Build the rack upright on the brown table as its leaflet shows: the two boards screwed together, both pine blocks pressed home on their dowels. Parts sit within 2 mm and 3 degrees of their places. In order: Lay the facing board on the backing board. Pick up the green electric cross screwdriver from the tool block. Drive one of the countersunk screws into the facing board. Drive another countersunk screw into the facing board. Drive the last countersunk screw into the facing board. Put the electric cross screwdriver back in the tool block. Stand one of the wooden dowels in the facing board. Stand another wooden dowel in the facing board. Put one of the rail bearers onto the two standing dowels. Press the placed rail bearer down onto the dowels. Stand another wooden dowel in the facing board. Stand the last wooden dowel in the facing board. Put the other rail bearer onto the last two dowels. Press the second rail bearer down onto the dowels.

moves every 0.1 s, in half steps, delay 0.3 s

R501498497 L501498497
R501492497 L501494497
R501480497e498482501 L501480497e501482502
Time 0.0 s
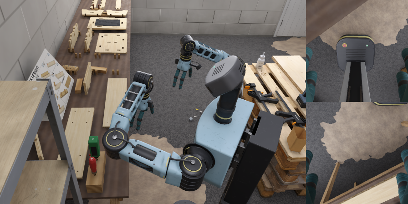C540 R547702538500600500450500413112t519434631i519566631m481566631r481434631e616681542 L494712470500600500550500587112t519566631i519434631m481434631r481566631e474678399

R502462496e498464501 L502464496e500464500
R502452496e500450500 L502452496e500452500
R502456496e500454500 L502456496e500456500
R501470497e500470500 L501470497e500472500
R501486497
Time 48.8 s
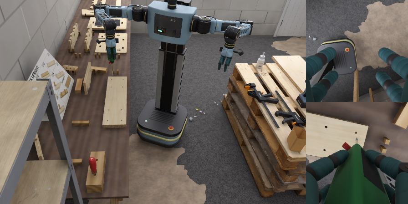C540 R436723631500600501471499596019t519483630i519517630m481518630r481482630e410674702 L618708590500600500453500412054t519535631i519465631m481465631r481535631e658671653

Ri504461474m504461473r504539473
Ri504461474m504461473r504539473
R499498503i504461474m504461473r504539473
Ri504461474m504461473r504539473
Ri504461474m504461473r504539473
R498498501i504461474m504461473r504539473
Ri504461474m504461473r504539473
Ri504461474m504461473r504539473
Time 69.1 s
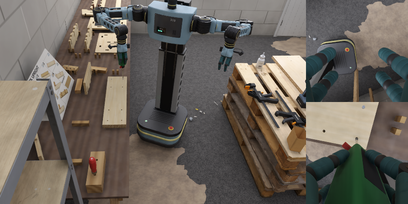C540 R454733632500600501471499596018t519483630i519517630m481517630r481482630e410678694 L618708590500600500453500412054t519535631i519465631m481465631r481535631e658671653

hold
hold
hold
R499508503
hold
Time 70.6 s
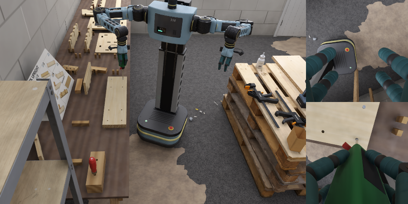C540 R455734632500600500471500596018t519483630i519517630m481517630r481483630e410678694 L618709590500600500453500412054t519535631i519465631m481465631r481535631e658671652

hold
hold
R498508501
hold
R499508503
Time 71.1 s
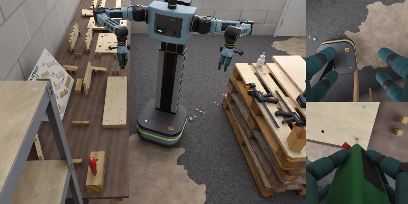C540 R455734632500600500471500596018t519483630i519517630m481517630r481483630e410678694 L618709590500600500453500412054t519535631i519465631m481465631r481535631e658671652

hold
R498510504
hold
hold
hold
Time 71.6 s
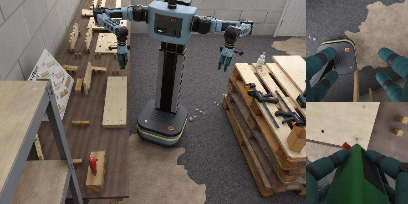C540 R455734632500600500471500596018t519483630i519517630m481517630r481483630e410678694 L618709590500600500453500412054t519535631i519465631m481465631r481535631e658671652

hold
R498510501
hold
hold
hold
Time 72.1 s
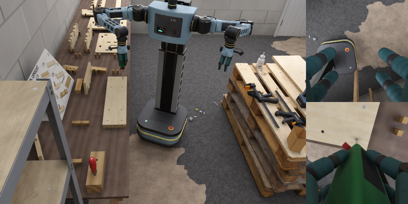C540 R454735632500600500471500596018t519483630i519517630m481518630r481483630e410678694 L618709590500600500453500412054t519535631i519465631m481465631r481535631e658671652

R499510503
hold
hold
R498510504
hold
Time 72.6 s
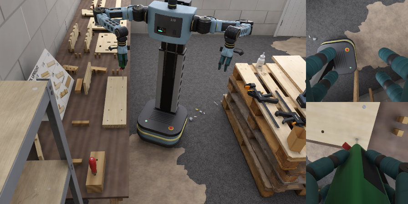C540 R455735632500600500471500596018t519483630i519517630m481517630r481483630e410678694 L618708590500600500453500412054t519535631i519465631m481465631r481535631e658671652

hold
R498510501
hold
R498512501
hold
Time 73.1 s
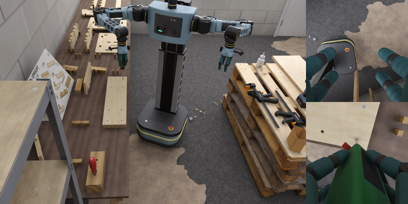C540 R455735632500600500471500596018t519483630i519517630m481518630r481483630e410678694 L618708590500600500453500412054t519535631i519465631m481465631r481535631e658671652

hold
hold
hold
hold
R498512504
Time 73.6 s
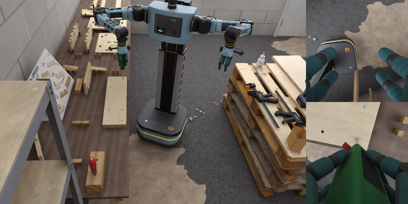C540 R455735632500600500471500596018t519483630i519517630m481518630r481483630e410679694 L618708590500600500453500412054t519535631i519465631m481465631r481535631e658671652

hold
hold
Rt499525487i501461475r501539475
R498512501
hold
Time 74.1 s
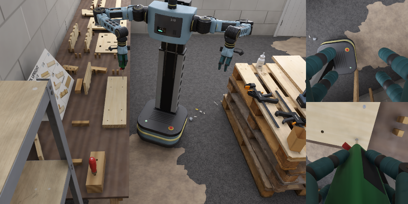C540 R455735632500600500471500596018t519483630i519517630m481518630r481483630e410679694 L618708590500600500453500412054t519535631i519465631m481465631r481535631e658671652

hold
hold
R498512504
hold
hold
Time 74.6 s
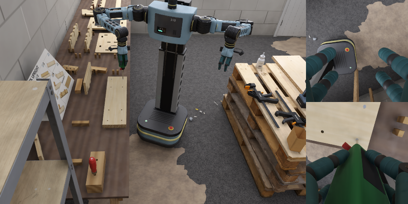C540 R455735632500600500471500596018t519483630i519517630m481517630r481482630e410679694 L618708590500600500453500412054t519535631i519465631m481465631r481535631e658671652

hold
R498512501
hold
hold
hold
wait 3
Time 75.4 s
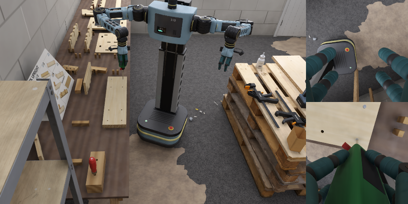C540 R455735632499600500470500595018t519483630i519517630m481517630r481483630e410679694 L618708590500600500453500412054t519535631i519465631m481465631r481535631e658671652

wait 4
R497514502
hold
hold
hold
R497510502
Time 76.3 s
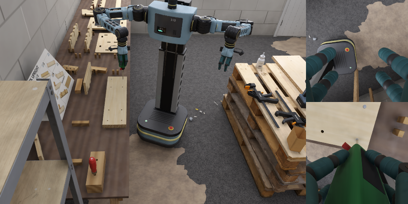C540 R455735632499600500470500595018t519483630i519517630m481517630r481483630e410679694 L618708590500600500453500412054t519535631i519465631m481465631r481535631e658671652

R497490502
R497468502
R498448501
R502440503
R503456505
R502476503
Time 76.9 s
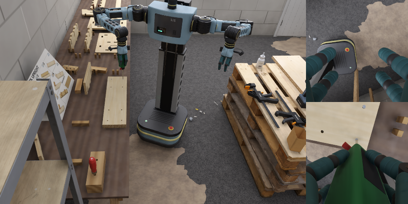C540 R454733632500600500471500596018t519483630i519517630m481517630r481482630e410678694 L618708590500600500453500412054t519535631i519465631m481465631r481535631e658672652

hold
hold
hold
hold
B504501498
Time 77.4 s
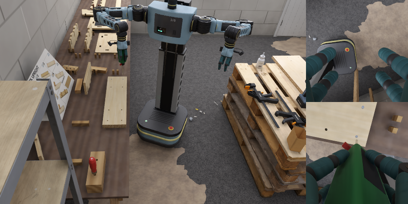C540 R454726632500600500471500596018t519483630i519517630m481517630r481482630e410676694 L618708590500600500453500412054t519535631i519465631m481465631r481535631e658671653

B512503494
B522505490
B531507487
B539508483
B546509480
